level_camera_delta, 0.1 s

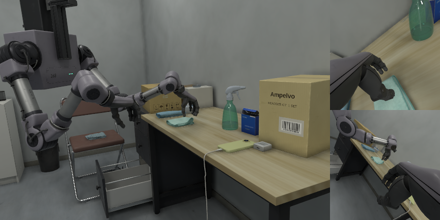R -165 231 977, 20 95 24, 60 -31 73, 36, tips 15 22 124, 23 72 125, 5 72 125, -13 73 122, -34 73 109. L 121 301 1364, -5 100 -2, -90 -6 -44, 54, tips 15 -12 124, 24 -81 125, 5 -81 125, -14 -81 121, -35 -81 110. Base. Camera 1108, -1 19 98, 100 6 0

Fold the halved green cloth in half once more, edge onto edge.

R499500500500500500500t500500500i500499499m500501500r500500500l500501500 L502520499500500499499t500500500i500500500m500500500r500500500l499500500 B500500500
